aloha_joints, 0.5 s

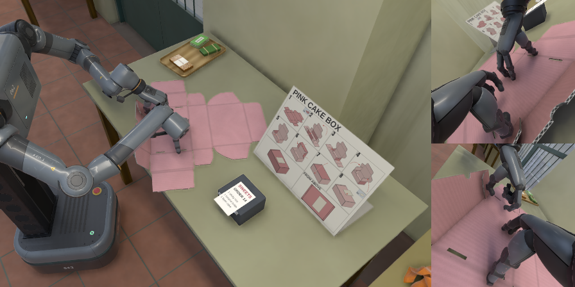R joints 48 32 -43 82 81 -69 -46, 607 -31 15, 3 3 -100, 6 100 3, 96, tips 16 -11 122, 29 102 125, 6 104 123, -18 103 121. L joints 23 42 -46 121 14 -70 50, 540 89 31, 10 -2 -99, -96 25 -10, 31, tips 17 -14 109, 27 -79 110, 6 -44 75, -13 -40 66. Torso joints 580. Base. Camera 655 -959 1107, 7 63 -77, 99 -10 0
[0.396, 0.739, -0.806, 2.106, 0.245, -1.229, 0.871, 0.32, 0.017, -0.014, 0.109, 0.027, -0.079, 0.110, 0.006, -0.044, 0.075, -0.013, -0.040, 0.066, 0.846, 0.557, -0.754, 1.431, 1.417, -1.201, -0.803, 1.00, 0.016, -0.011, 0.122, 0.029, 0.102, 0.125, 0.006, 0.104, 0.123, -0.018, 0.103, 0.121, 0.580, 0.000, 0.000, 0.000]

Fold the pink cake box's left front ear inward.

[0.396, 0.765, -0.764, 2.083, 0.264, -1.166, 0.845, 0.33, 0.018, -0.013, 0.110, 0.027, -0.079, 0.111, 0.006, -0.044, 0.075, -0.013, -0.040, 0.066, 0.847, 0.534, -0.783, 1.379, 1.418, -1.213, -0.831, 0.98, 0.017, -0.007, 0.123, 0.028, 0.102, 0.125, 0.006, 0.102, 0.125, -0.018, 0.103, 0.121, 0.579, 0.000, 0.000, 0.000]
